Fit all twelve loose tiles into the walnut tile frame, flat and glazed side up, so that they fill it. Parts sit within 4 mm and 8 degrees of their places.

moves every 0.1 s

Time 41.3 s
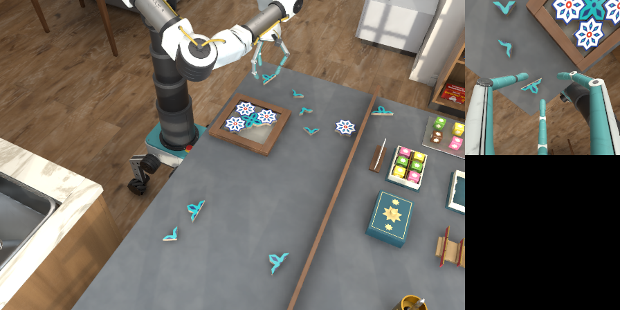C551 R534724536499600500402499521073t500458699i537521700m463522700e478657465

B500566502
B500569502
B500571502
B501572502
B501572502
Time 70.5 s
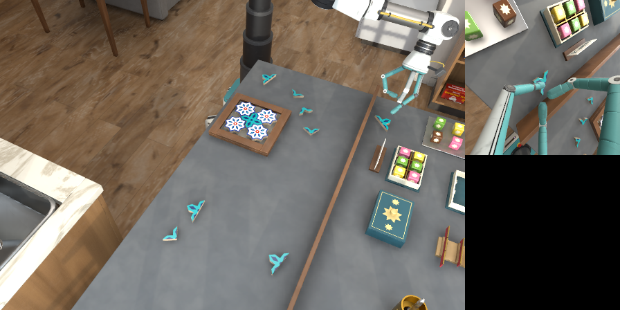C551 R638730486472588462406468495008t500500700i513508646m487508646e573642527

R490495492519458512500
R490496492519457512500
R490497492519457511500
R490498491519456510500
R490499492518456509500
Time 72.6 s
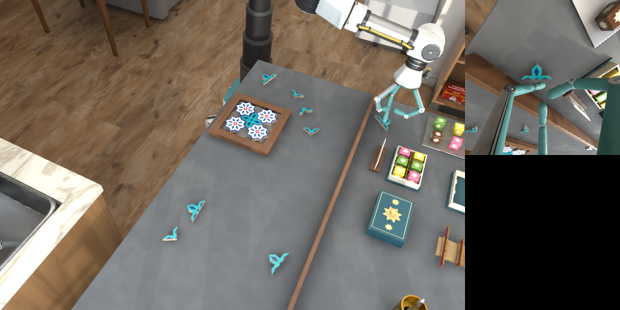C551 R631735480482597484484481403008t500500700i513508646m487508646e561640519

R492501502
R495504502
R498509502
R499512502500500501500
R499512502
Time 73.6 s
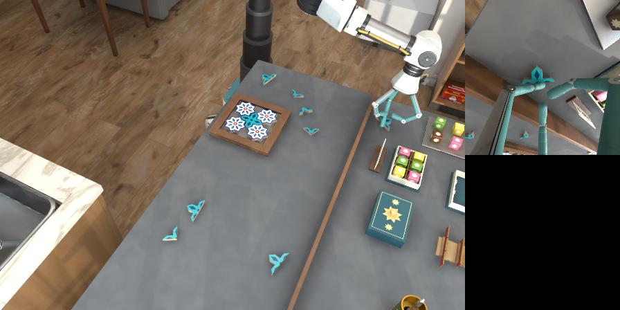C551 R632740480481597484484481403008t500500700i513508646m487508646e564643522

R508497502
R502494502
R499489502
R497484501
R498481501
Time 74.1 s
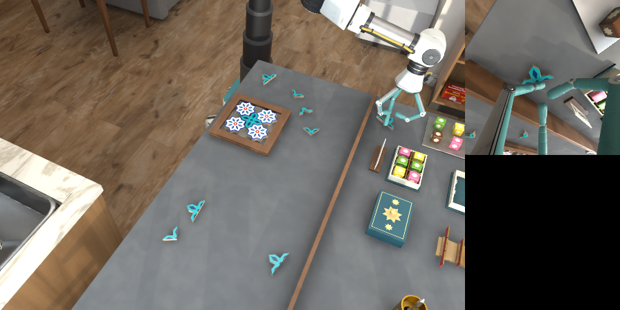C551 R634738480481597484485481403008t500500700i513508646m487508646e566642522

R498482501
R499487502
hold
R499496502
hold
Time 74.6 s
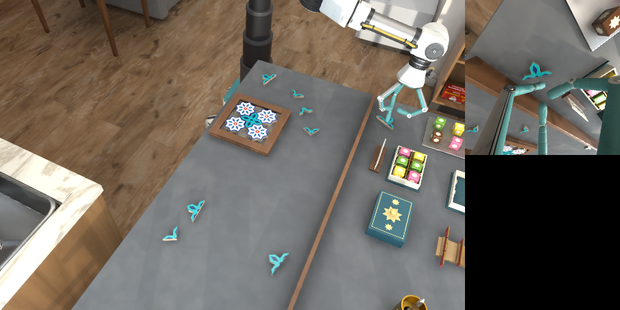C551 R633734480482597484484481403008t500500700i513508646m487508646e565640521

hold
R499492502
R499486502
R499481502
R499480501
R499484501
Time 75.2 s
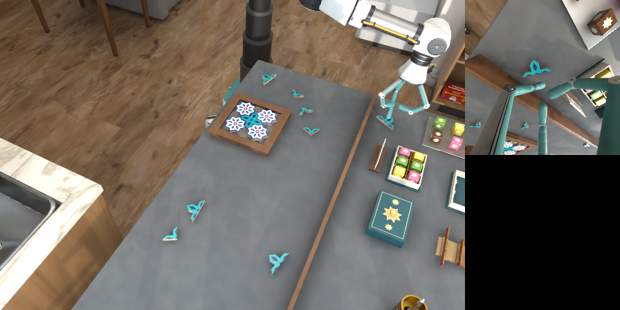C551 R633730480482597484484481403008t500500700i513508646m487508646e563638520

hold
hold
hold
hold
Rt500499500m499500500
Rt500486504i506503515m494503515
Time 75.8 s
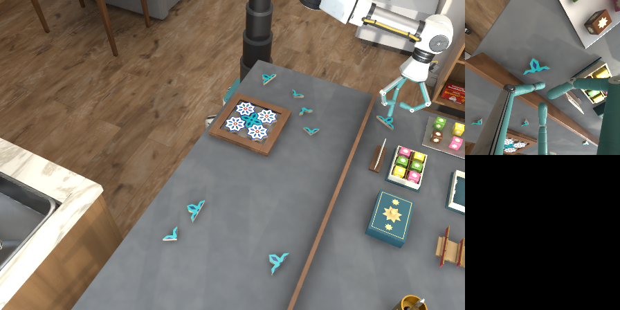C551 R633728480481597484484481403009t500499700i514508647m486508647e563637519

Rt500455508i525514540m475514540
Rt500436506i552530549m449530549
Rt500426495i559534532m441534532
Rt500450492
Rt500475493i516510500m483509500
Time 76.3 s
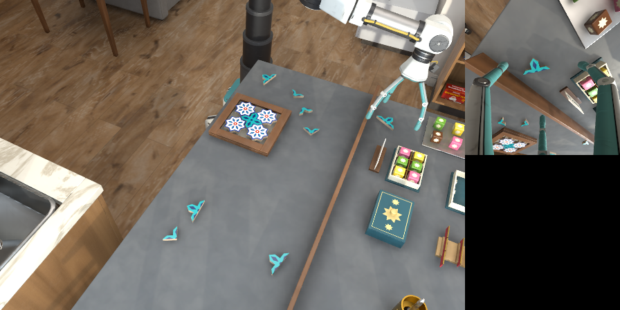C551 R633728480481597484484481403170t500410702i580546700m420546699e563637519

Rm496502500
Ri501501500
R499496502t500503500i497498500m504498500
R499486502t500509500i492495500m509495500
R499475502t500512500i490494500m511494500
R499472502499501499500t500511500i490494500m511494500
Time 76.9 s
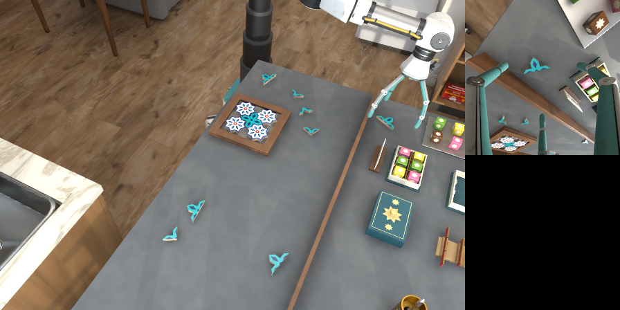C551 R633725480482597484485481403160t500413700i575543700m426543700e563636518

R499475502499502499500t500512500i490494500m510494500
R499482502499504499500t500512500i490494500m510494500
R500485502500507498500t500511500i490494500m510494500
R500488502499510498500t500511500i490494500m511494500
R499489502499513497500t500511500i490494500m511494500
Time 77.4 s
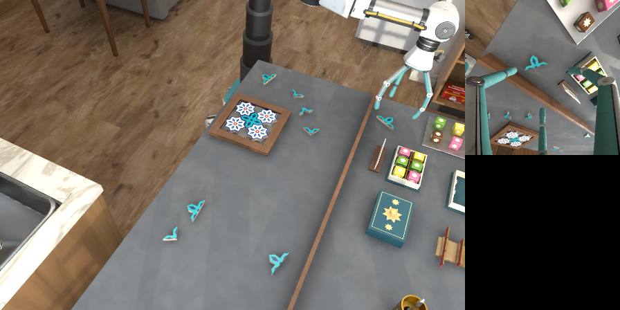C551 R634718480482597484478480405122t500432700i558534700m443533699e561633517

R499490503499516496500t500511500i490494500m511494500
R499491503499519495500t500512500i490494500m511494500
R499492503498523494500t500512500i490494500m510494500
R499493503498525494500t500512500i490494500m510494499
R500493504498527494500t500512493i490494494m510494488
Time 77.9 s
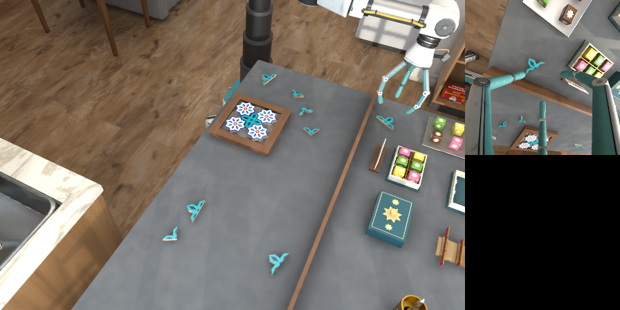C551 R634715480485598486452481414083t500452700i542524700m460523699e559632516

R500493504499529494500t500512482i490494484m510494479e497505500
R500494504499530493500t500512472i490494475m510495472
R499496503499530494500t500506484i495497483m503498487
R499497503499530494500t500504488i497499487m502499491
R500497503499530494500t500501499i499500500m501499499
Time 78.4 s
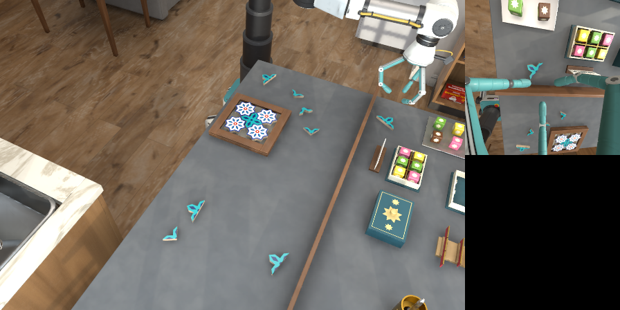C551 R634713481489599490421485441050t500469672i528516673m473516671e556633515

R500498504499530494500t500506498i494496500m507496496
R500499504500530494500t500501500i499499499m501500500
R500502504500530495500t500504497i495497495m504498498
R500504503501530495500t500498497i502501495m497502499
R500507503501530495500
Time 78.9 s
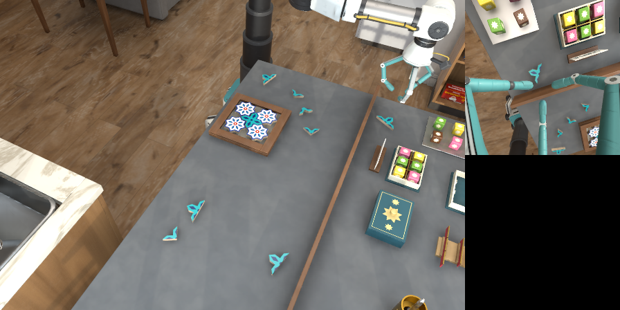C551 R635714483493600494403492478040t500473668i523513669m478513668e554635514

R499509503501530495500
R499512503501530496500t500499500i501501499
R499515504501529496500m499500500
R500517504501527497500
R500519503501524497500
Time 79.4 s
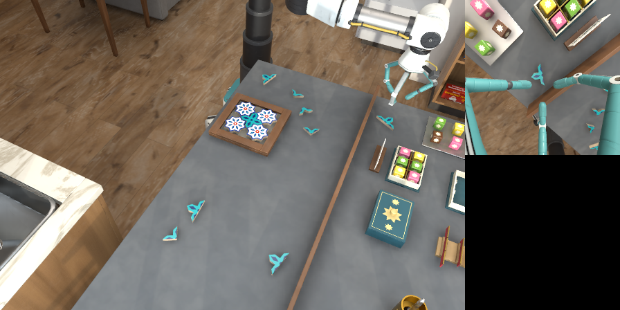C551 R635719483497600497402497518047t500470668i526515667m474515668e552638514

R499522503501521498500
R499525503501518498500
R500528503501515498500
R499531503501512498500
R500537502501509499500
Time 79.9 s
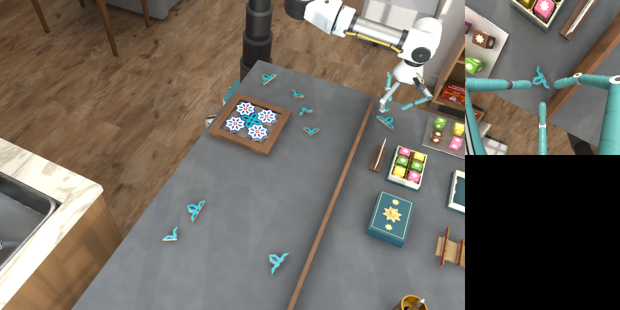C551 R635730484499600500409499542047t500470668i526515667m474515668e553643516

R499542502500506499500
R499536502
R499526502
R499513501
R499507501
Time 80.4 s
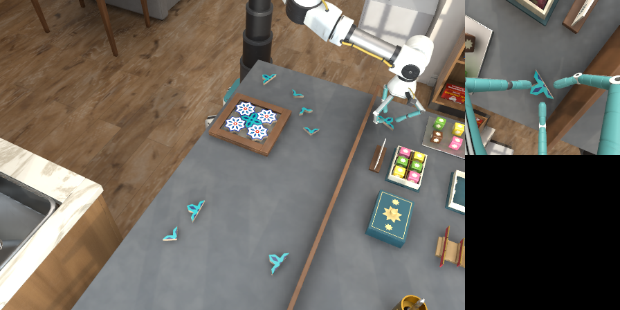C551 R635743484500600500412500547047t500470668i526515667m474515668e555649519

hold
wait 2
R499498502
hold
hold
R500502502t500503500i498499500m503499500
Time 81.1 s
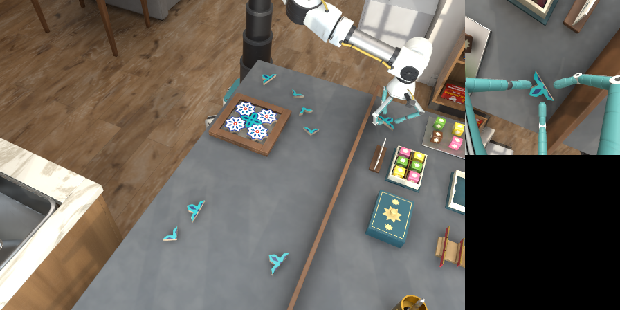C551 R635744484500600500412500547047t500470668i526515667m474515668e555649519

R500505502t500505500i496498500m505498500
R500506502t500505500i496498500m505497500
R500505502t500505500i496498500m504497500
R499502501500500500500t500505500i496497500m504497500
R499500501t500505500i496497500m504497500
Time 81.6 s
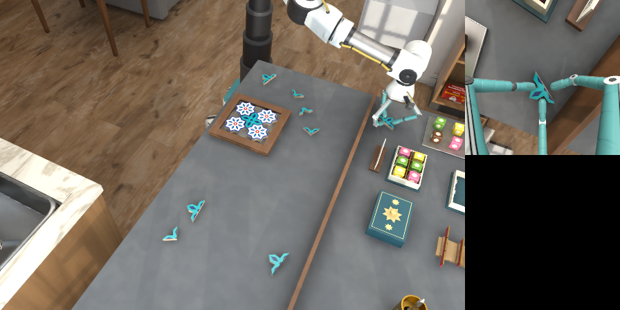C551 R636747484500600500412500547030t500479668i519511667m481510668e557650520

Rt500505500i496498500m505498500
Rt500505500i496498500m505498500
Rt500505500i496498500m505498500
Rt500499500i496498501m500499500
Ri496498500m499499499
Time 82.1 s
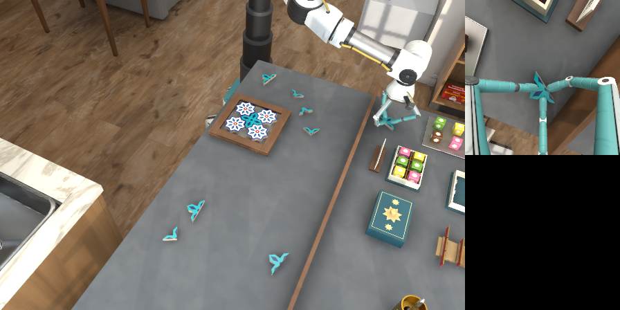C551 R636747484500600500412500547021t500483668i513508668m485510669e557650520

Ri496497500
Ri496497500
Ri496497500
Rt500502499i499499499m502499499
Rt500503498i498499498m504498498
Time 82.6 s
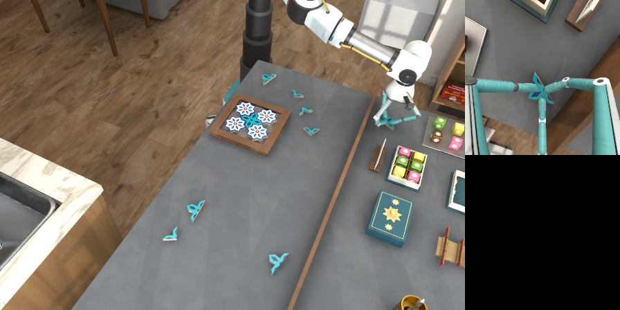C551 R636747484500600500412500547018t500483667i509505667m484509668e557650520

hold
R499496502t500502499
R499493502
R499488502
R499482501
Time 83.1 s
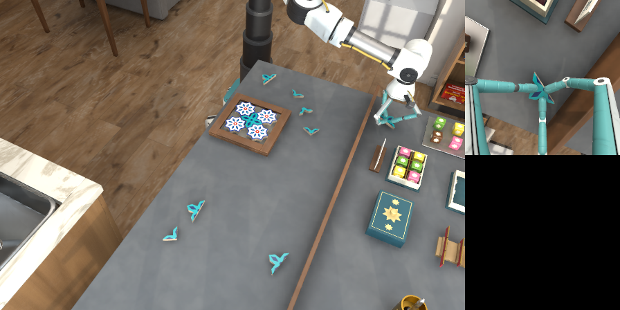C551 R636745484500600500412500547018t500483667i509505667m484509668e556650520

R499472502
R500463502
R500456502
R499454501
R495461502498501498500
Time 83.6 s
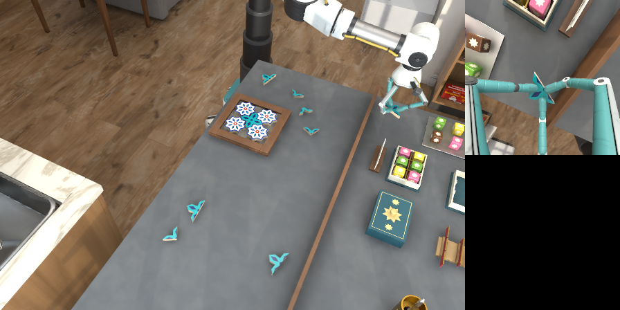C551 R636731484500600500412500547018t500483667i509505667m484509668e553644516

R490471502495502495500
R479481504491504491500
R469487505488506487500
R456490507486508484500
R445491509484511483500
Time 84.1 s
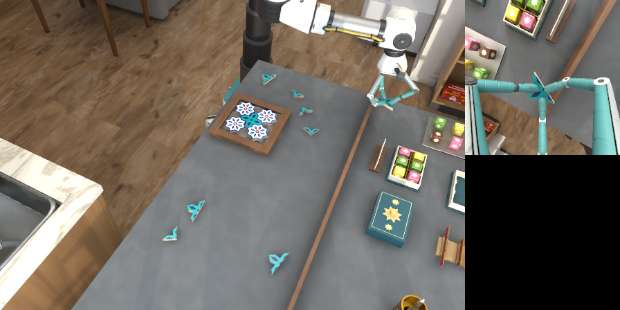C551 R626724484514598484417520552018t500483667i509505667m484509667e532641509

R434492511485513484500
R425493512488515486500
R417494512492517489500
R413494511496518493500
R411495509500519497500
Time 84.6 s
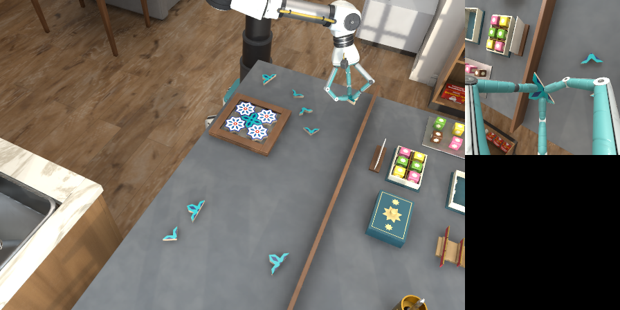C551 R596722486524591465435541564018t500483667i509505667m484509667e497630508

R410495508502520499500t500503499i497499498m504497498
R410497507503521500500m505497498
R409498507503521501500m504497498
R409499506504521501500m505497498
R410500506504520502500t500502499i498499499m504498498
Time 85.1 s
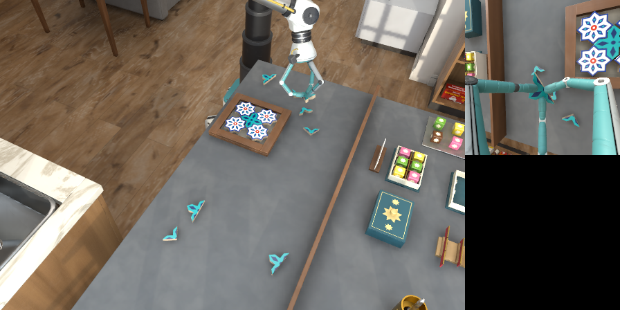C551 R560722488514592463456539581017t500483667i509505667m484509668e475610514

R409502506506520503500
R410504506507521503500e468455526
R412506504508520503500e472460526
R416508504510519502500
R424511502514518502500
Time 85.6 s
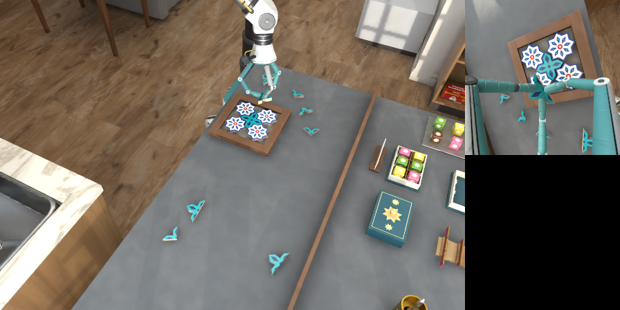C551 R524725491502596471478528593018t500483667i509505667m484509668e463592524

R433512500518516502500
R445514498519513501500
R456517497519510499500
R469521498515507498500
R479525499512505498500
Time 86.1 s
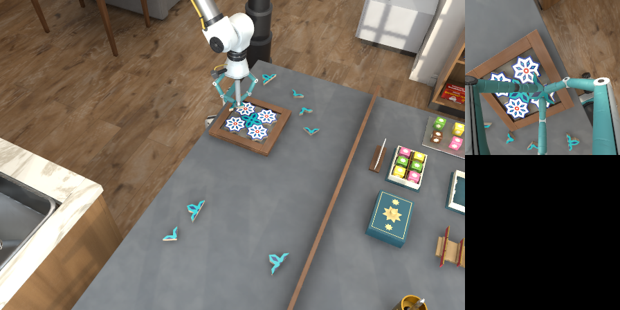C551 R504732492499600495494505600018t500483667i509505667m484509668e460587528

R489522500
R495517501
R499510502
R501505502
R500502502
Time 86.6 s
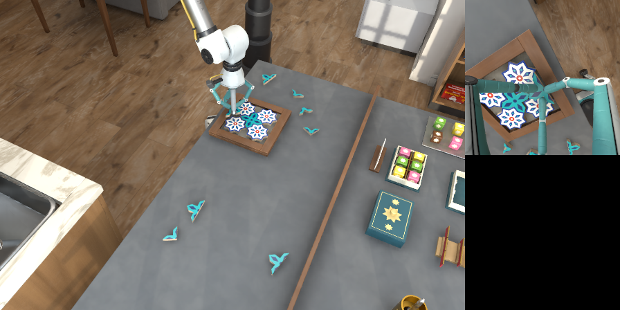C551 R502738492500600500495500600018t500483667i509505667m484509668e461592525

hold
hold
R501499502
R501499502
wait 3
R501499502
R502499502
hold
hold
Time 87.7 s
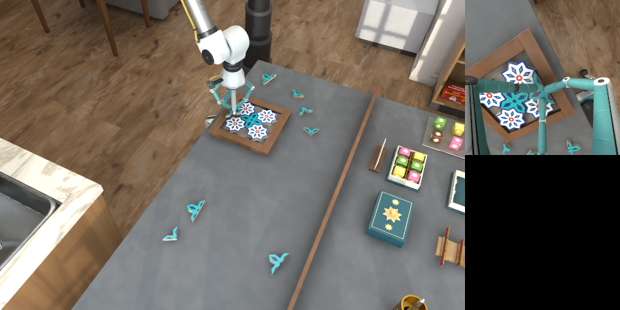C551 R502739493500600500495500600018t500483667i509505667m484509668e461592525

hold
R500500501500502500500
R500501501500503500500
R500503501
R501504502
R501505502
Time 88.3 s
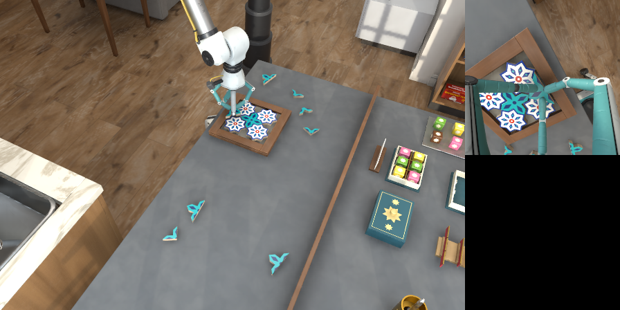C551 R502740493500600500498500600018t500483667i509505667m484509668e462593525

R500506502
R500505501
R501504501
R501502501
R501501502
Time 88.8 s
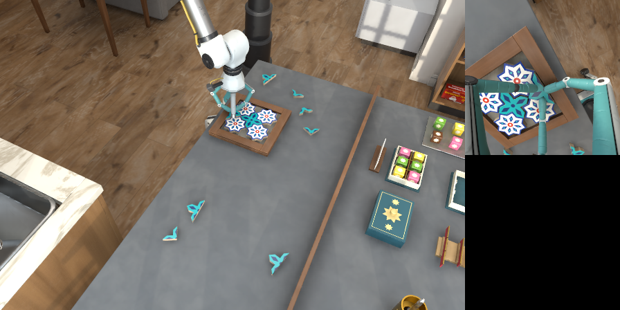C551 R502742493500600500498500600018t500483667i509505667m484509668e463594524

hold
hold
hold
R501498501t500501500i498500500m503498499
R501497501i499500500m501499500
R501494501t500499500i501500500m499500500
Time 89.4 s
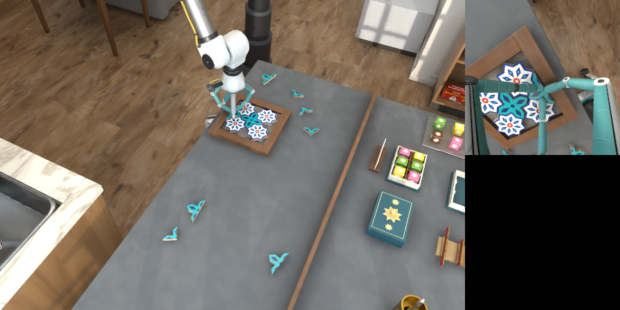C551 R502742493500600500498500600018t500483667i509505667m484509668e463595524

R501491502t500498500i502500500m499501500e494500504
R501487502t500497500i502501500m498501500
R501484502499500500500t500493500i510506500m494504500
R505482503493500501500i511507500
R512481504485499502500m497502499
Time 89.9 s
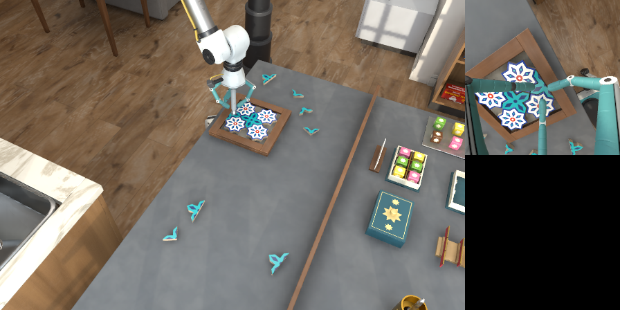C551 R503738492500600498498502600033t500476667i518510667m479512668e461592526

R524483506479497501500
R533487506476495501500
R544489505476494499500e513510489
R558491503481492497500e514520485
R571492503487491496500
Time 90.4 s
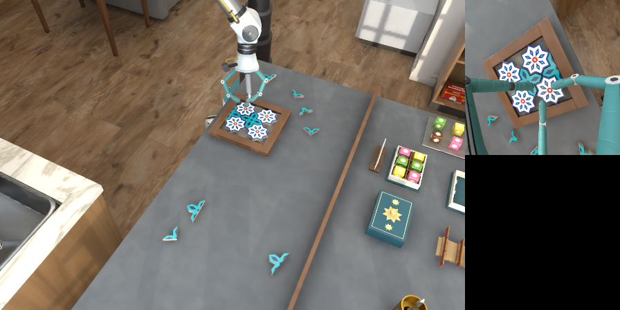C551 R516733493500595470491530595037t500475667i522512667m479513667e464591524

R579495507493490496500
R582498512497489496500
R581501517501488496500
R577505519506489498500
R570510516515490503500
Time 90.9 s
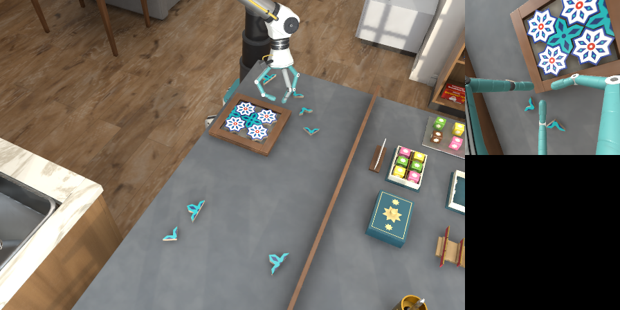C551 R548733496509594467479534592037t500475667i522512667m479513667e473607515

R561515511523491507500
R549521506527493510500
R535524503524495509500
R520521503516497506500
R509515503
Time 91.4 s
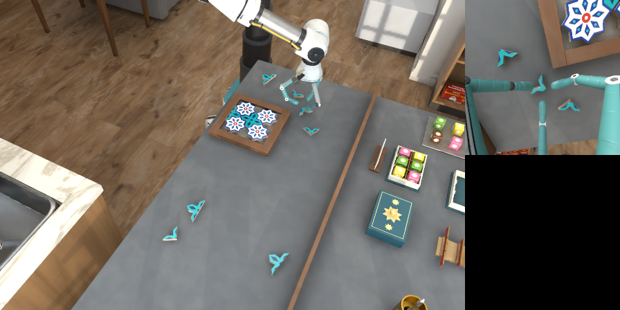C551 R566741499500600497469503595037t500475667i522512667m479513667e487626510

R502509503
R500505502
hold
hold
hold
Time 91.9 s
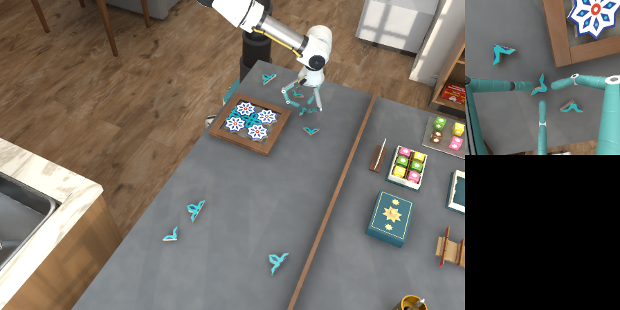C551 R566744500500600500468500595037t500475667i522512667m479513667e489629510

R499499502
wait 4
R499498501
hold
hold
hold
R499503502t500503500i497498500m503498500
R499506503500499499500t500504500i496498500m504497500
R499507503t500504500i496498500
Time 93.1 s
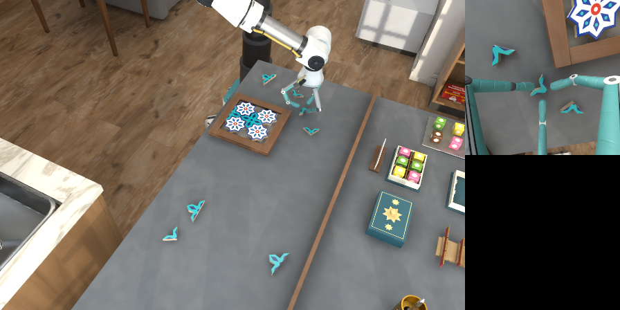C551 R566745500500600500468500595031t500478667i519511667m481511667e489629510

R499506502t500504500i496498500m504498500
Rt500504500i496498500m504498500
Rt500504500i496498500m504498500
Rt500504500i496498500m504498500
Rt500504500i496498500m504498500
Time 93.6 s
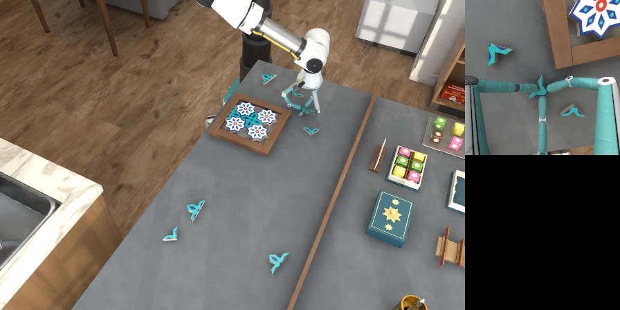C551 R566747500500600500467500595018t500485667i513508667m487508667e489629510

Rt500504500i496497500m504498500
Rt500504500i496497500m504498500
Rt500504500i496497500m504498500
Rt500501500i499500500m499500500
Rt500502498i497498497m502498498
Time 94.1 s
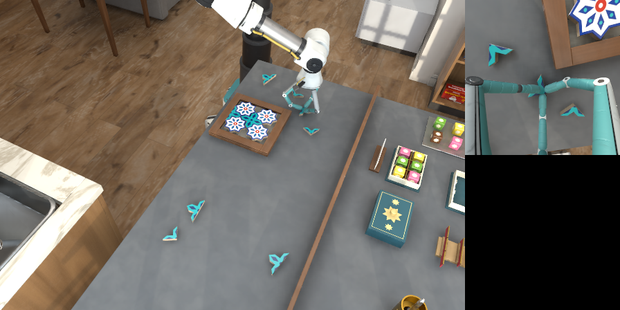C551 R566747500500600500467500595010t500489668i510506668m490506668e489629510

Rt500503498i496497497m504497498
hold
R500496502m504498498
R499493502
R500488501
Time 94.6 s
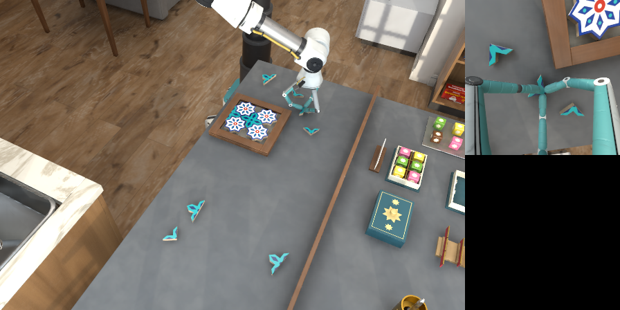C551 R566746500500600500467500595010t500488667i510505668m491506667e489629510

R498483502499500500500
R492473504492500496500
R482465507484500493500
R464464511480501492500
R448468514482501494500
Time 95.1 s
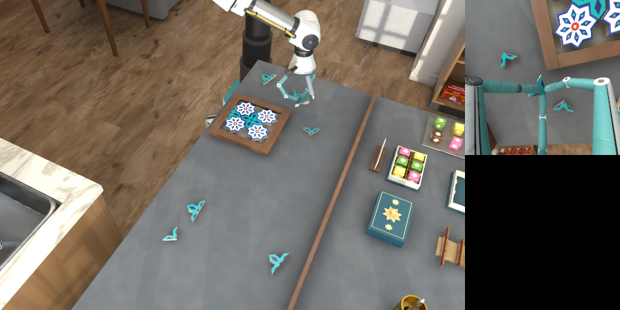C551 R559735501506598484469517593010t500488667i510505668m491506667e481618511

R434476514491501499500
R426484513502501503500e464443523
R421491511508502506500
R420497511510502506500
R423502510509502505500
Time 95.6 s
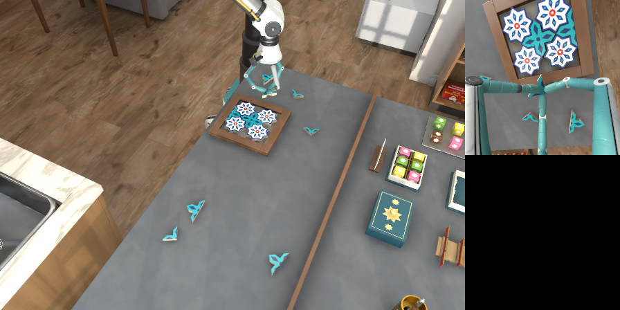C551 R530731506502599486469514594010t500488667i510505668m491506667e467596520

R429507510508502504500
R444512507510501502500
R459516505512501501500
R476516501
R489514500
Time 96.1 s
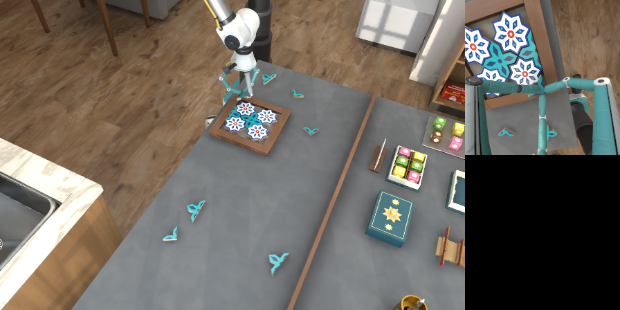C551 R511736509500600499471501596010t500488667i510505668m491506667e465588524

R497509501502500500500
R499506502
hold
hold
hold
R501499502
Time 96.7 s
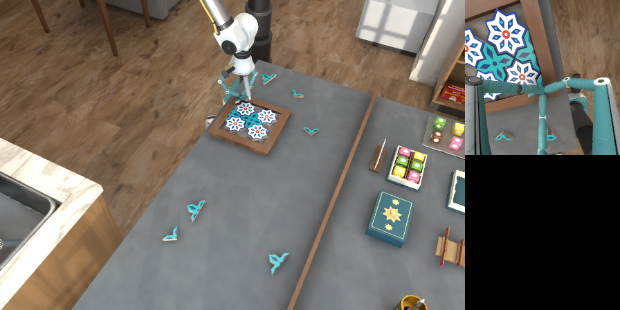C551 R510739509500600500471500596010t500488667i510505668m491506667e465590523

hold
hold
hold
hold
R502499502
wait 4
R500499502498500500500
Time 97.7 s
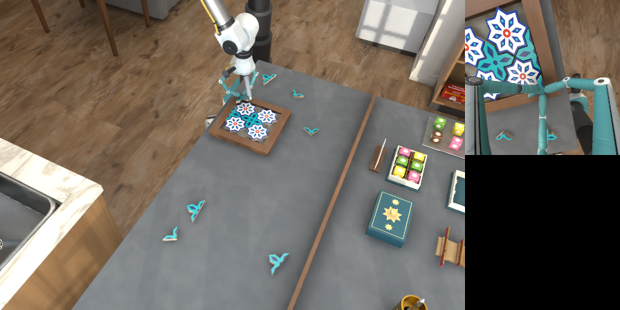C551 R511739509500600500471500596010t500488667i510505668m491506667e465590523

R501500502497499499500
R501501502496499499500
R500502502496499500500
R500504501
R500506501
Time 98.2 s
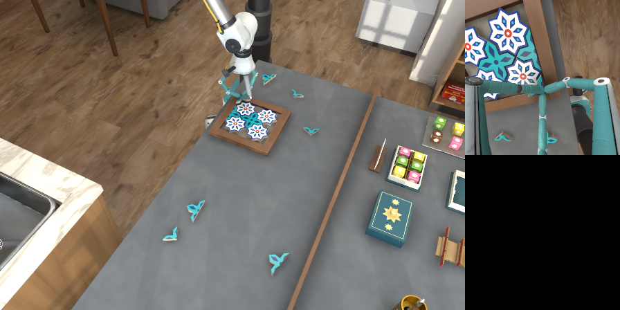C551 R511740509500600496470504595010t500488667i510505668m491506667e466590523

R500508501
R500507502
R500505502
Rt500503498i497497498m503497497
hold
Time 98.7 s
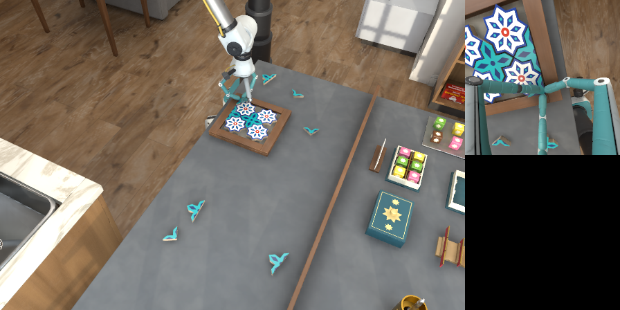C551 R511742509500600495470504595010t500488667i510505668m491506667e466592522

hold
hold
R501498502t500502499i498499499m502499499
R501497502t500501500i499500500m500500501
R501494502t500499500i501501500m499501500
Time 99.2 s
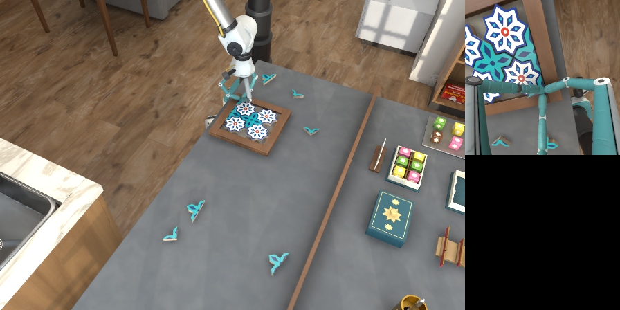C551 R511742509500600495470504595010t500488667i510505668m491506667e466592522

R500491502t500498500i502501500m498501500
R500488502t500497500i503501500m497501500
R501485502499500500500t500492500i507504500m493504500
R506482500493498500500t500489500i510506500m490506500
R513481498487496501500
